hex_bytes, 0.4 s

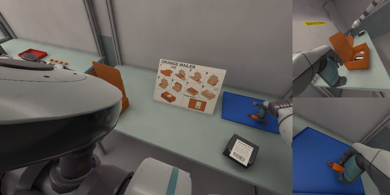R 687 748 548, 3 100 4, 64 -5 76, 28, tips 21 34 152, 30 82 154, 5 83 154. L -559 607 792, 42 91 2, -91 42 -4, 44, tips 21 -25 153, 30 -90 154, 6 -90 154. Base. Camera 772, -2 71 71, 100 3 0

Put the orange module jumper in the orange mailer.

8038067F4800800800EA67FF8738048017AC80080A7B380C800800800800800800A0E800800800800800800800800800800800800
